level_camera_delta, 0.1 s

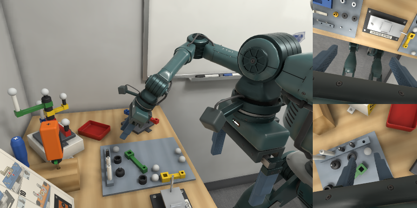R -92 452 622, -52 86 -4, -9 -1 100, 38. L 154 283 285, 0 100 0, -29 0 96, 110. Base. Camera 555, 2 47 88, 100 -5 0

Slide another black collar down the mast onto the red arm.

R488526469499482501500 L500500500 B500500500
